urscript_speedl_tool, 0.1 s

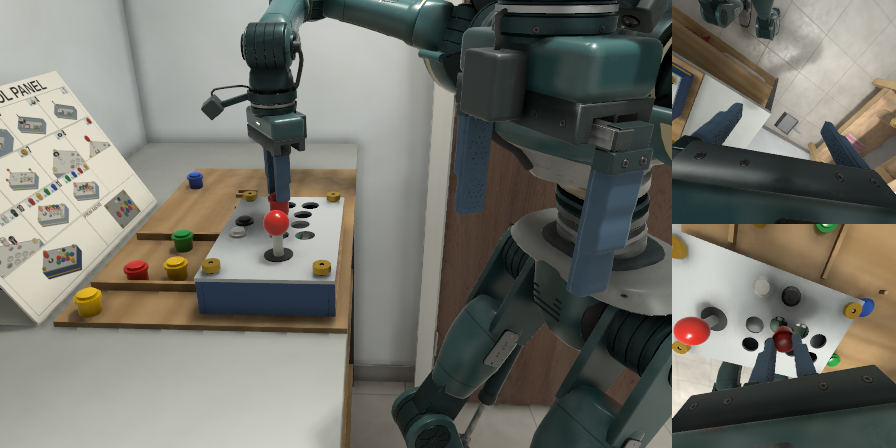R -91 282 735, 0 100 1, -47 -1 88, 24. L 119 146 303, 0 100 0, 32 0 -95, 110. Base. Camera 401, -1 42 91, 100 1 0

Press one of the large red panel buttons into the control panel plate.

speedl(in_tool([0.039, -0.102, 0.019, 0.00, 0.00, 0.00]), a=5) # right
rq_move(255) # right
speedl(in_tool([0.000, 0.000, 0.000, 0.00, 0.00, 0.00]), a=5) # left
rq_move(0) # left
set_base([0.000, 0.000, 0.00])
